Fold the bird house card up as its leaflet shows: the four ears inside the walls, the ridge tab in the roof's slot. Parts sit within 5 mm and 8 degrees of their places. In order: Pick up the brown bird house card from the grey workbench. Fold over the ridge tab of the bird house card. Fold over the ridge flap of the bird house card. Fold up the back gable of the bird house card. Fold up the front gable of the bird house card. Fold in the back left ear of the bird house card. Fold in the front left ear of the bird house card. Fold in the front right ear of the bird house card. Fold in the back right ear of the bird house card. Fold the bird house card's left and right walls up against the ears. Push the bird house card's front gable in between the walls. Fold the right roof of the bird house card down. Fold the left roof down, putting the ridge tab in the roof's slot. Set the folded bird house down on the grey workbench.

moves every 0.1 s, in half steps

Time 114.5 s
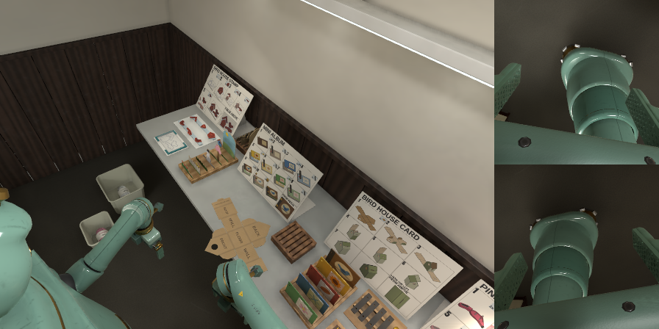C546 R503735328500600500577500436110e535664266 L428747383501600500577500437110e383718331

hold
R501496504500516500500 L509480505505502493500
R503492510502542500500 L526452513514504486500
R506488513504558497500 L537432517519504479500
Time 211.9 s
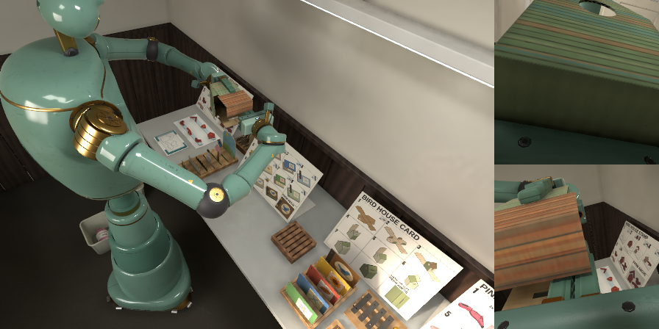C546 R504654473453500588588500547001e486653367 L496651470547500412500600500091e407646556

R498500502500500500523
hold
hold
hold
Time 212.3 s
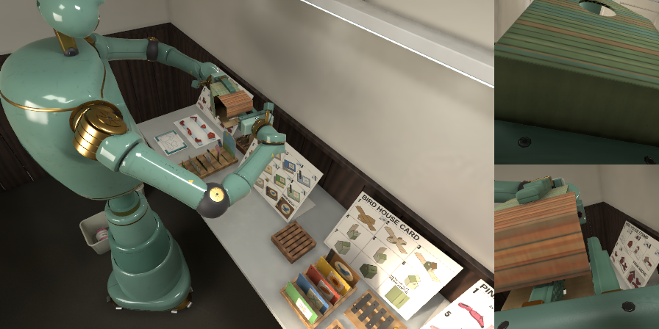C546 R504654473453500588588501547024e486653367 L496651470547500412500600500091e407646556

R501498492
R508498481
R518500467
R524500454
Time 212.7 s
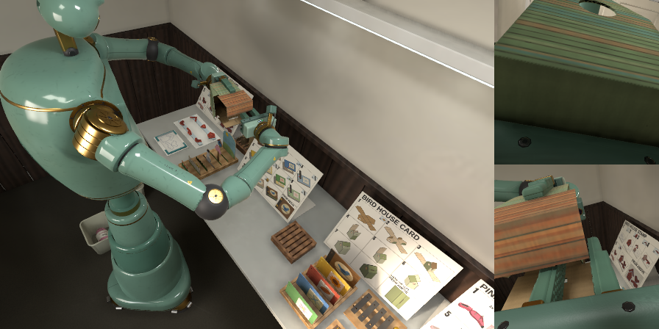C546 R506654468453500588588500547024e486652365 L496651470547500412500600500091e407646556

R526498450
R524498452
R515498464
R508500483
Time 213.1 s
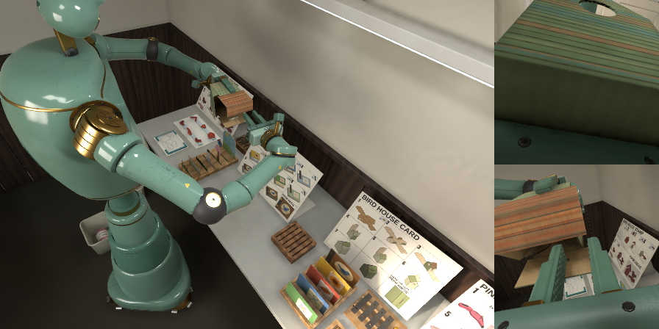C546 R511654459453500588588501547024e485650361 L496651470547500412500600500091e407646556

hold
hold
hold
R491500493515500474476
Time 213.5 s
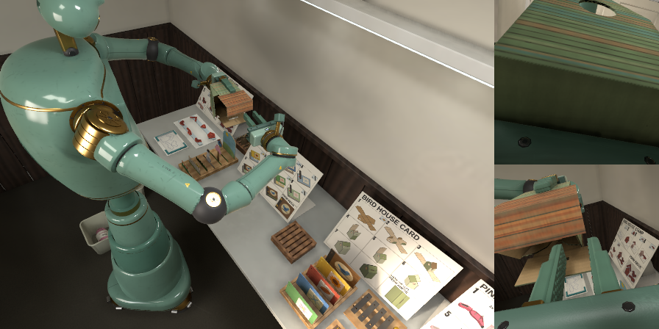C546 R511654460453500588588498547024e485650361 L496651470547500412500600500091e407646556

R482502488529500448500
R480502484536500437500
R480502484536498435500
R482502486536498435500
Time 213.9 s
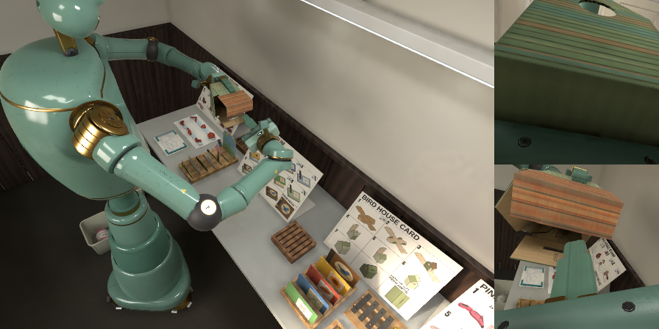C546 R507654456452500588575448541000e482653358 L496651470547500412500600500091e407646556

R482502486536498437500
R480502486536500437500
R480504486536500437500
R480504484536498437500
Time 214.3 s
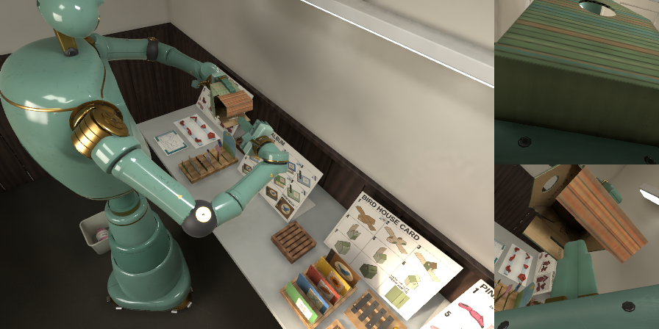C546 R503655454451500587540411522000e479656355 L496651470547500412500600500091e407646556

R480502484536498437500
R474502483533498441500
R465502480528500450500
R444502473518500471500
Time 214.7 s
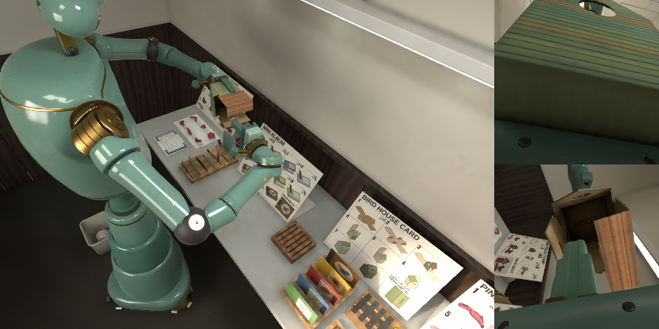C546 R497656450450500587502400501000e475657351 L496651470547500412500600500091e407646556

R421500470
R411498485
R416498509
R439500530
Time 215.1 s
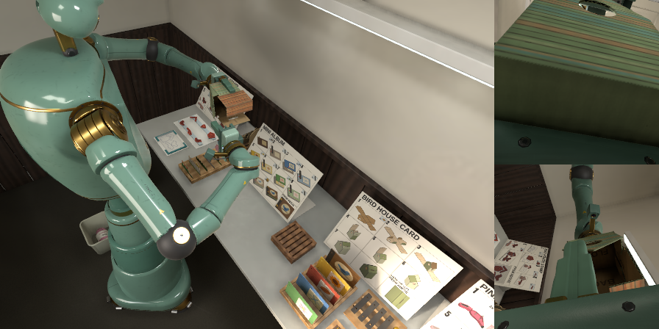C546 R479656449450500587500400500000e468656341 L495650469547500412500600500091e407646556

R466500545
R492498547
R511498541
R526500533
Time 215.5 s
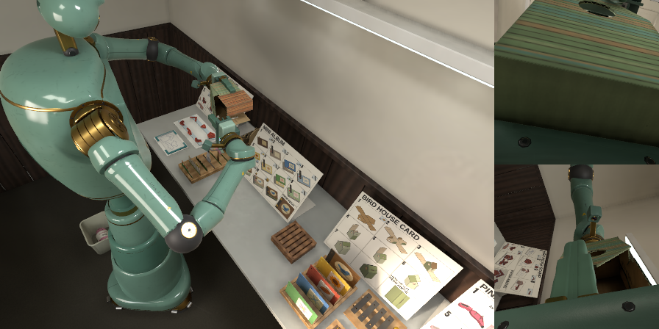C546 R478656457450499586501400500000e471660347 L496651470547500412500600500091e407646556

R534500526
R531498520
R522498515
R515498510
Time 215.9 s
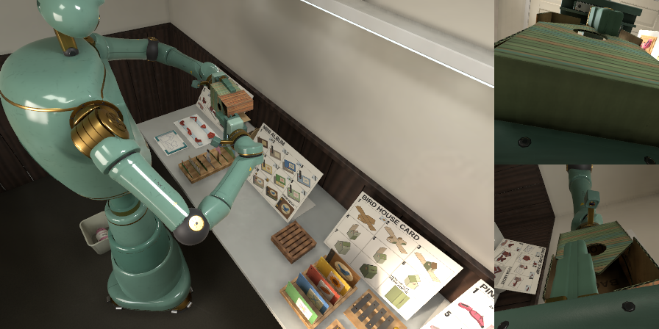C546 R484656462450499586501400500000e474661353 L496651470548500412500600500091e407646556

R511500507
R506500503500500498500
R500500500
R484500486
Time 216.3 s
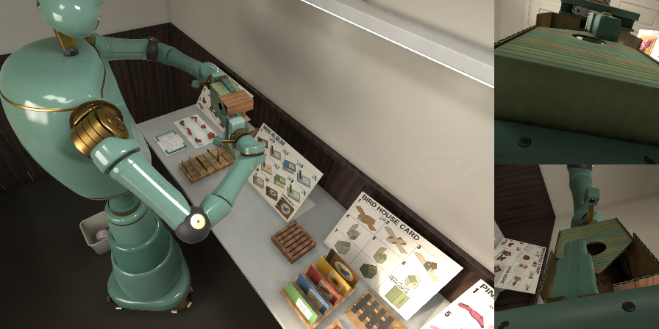C546 R485656462449500586500400500000e475661354 L496651470548500412500600500091e407646556

R470500474
R475498477
hold
hold
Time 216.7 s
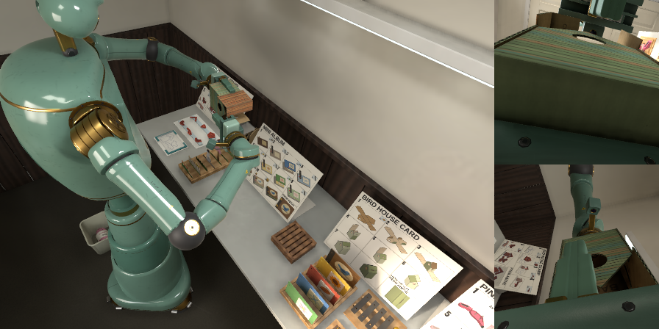C546 R481655458450500586500400500000e472660349 L495650469547500412500600500091e407646556

hold
hold
R507500479500500500540
R517498457500500500540
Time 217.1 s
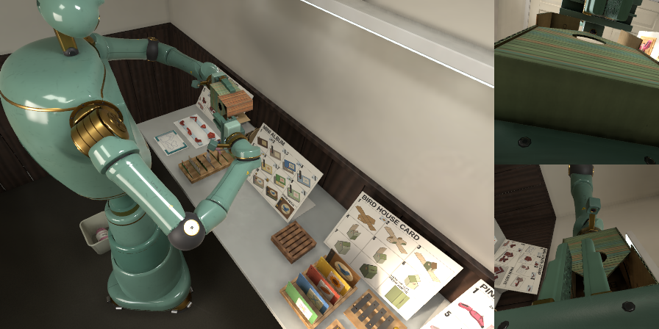C546 R483656456450500586500400500028e472660348 L496651470547500412500600500091e407646556

R531492445500500500540
R543486446500500500540
R556484464500500500540
R563484490500500500530
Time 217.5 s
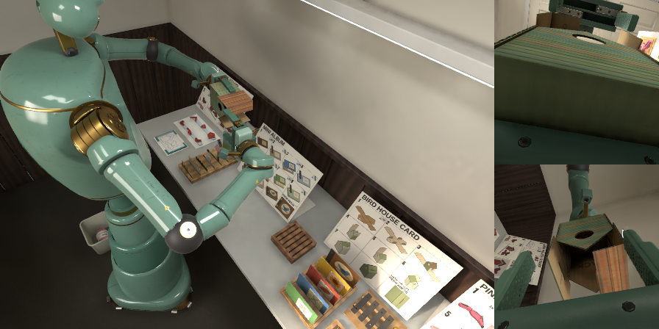C546 R491653447450500587500400500092e472656344 L496651469547500412500600500091e407646556

R565486516
R558490531
R533494524
hold
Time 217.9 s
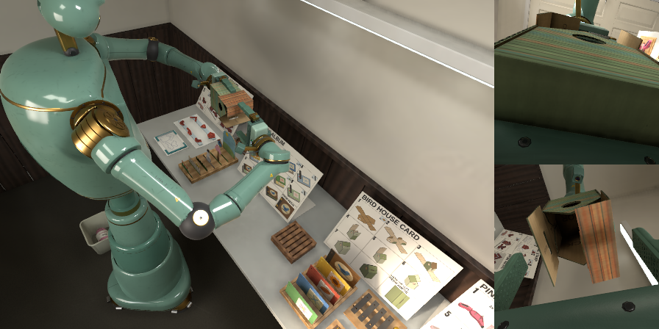C546 R503652451450500586501400500110e478656354 L496651470547500412500600500091e407646556

hold
hold
R500500500
hold
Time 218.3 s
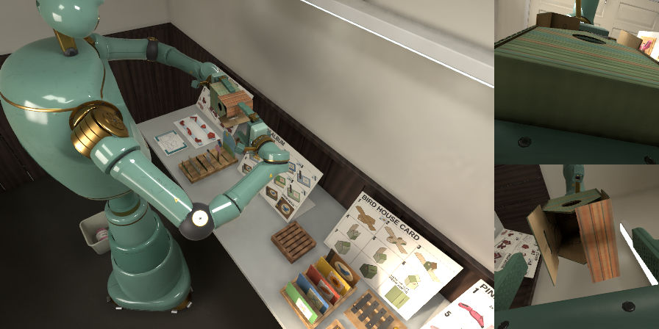C546 R503652451450500587500400500110e478656354 L496651470547500412500600500091e407646556

R497500508504500501500
R489500522509498505500
R484498530517498508500
R482492533526500513500
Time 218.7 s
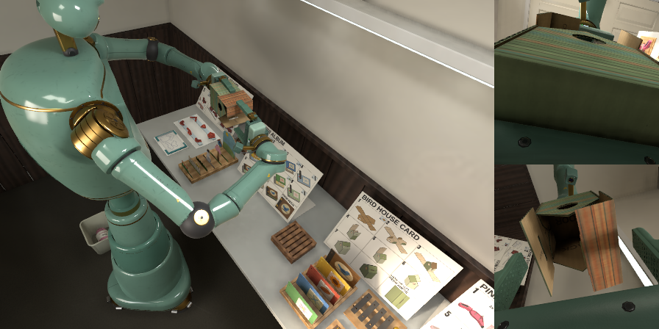C546 R500651455449490586505400491110e478660357 L496651470547500412500600500091e407646556

R485484526531500518500
R490476515533500520500
R493478507526500517500
R496488503
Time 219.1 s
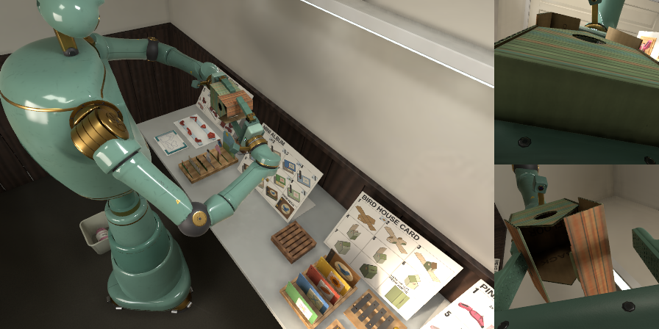C546 R499648459452468582516405473110e474668363 L496651470547500412500600500091e407646556

R498494500
hold
hold
hold
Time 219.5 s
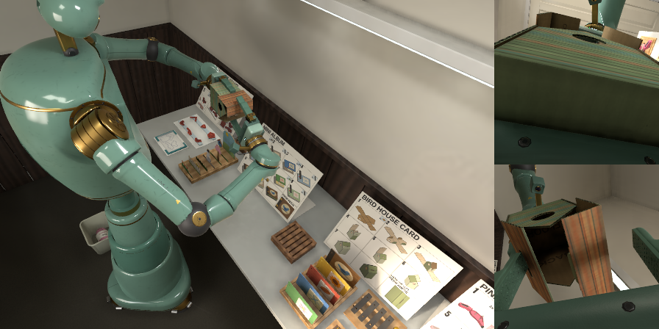C546 R499647459452467581517406472110e474669363 L496651470547500412500600500091e407646556

R498500500502500500460
R498500500502500500460
R500498500500500500464
R500498500
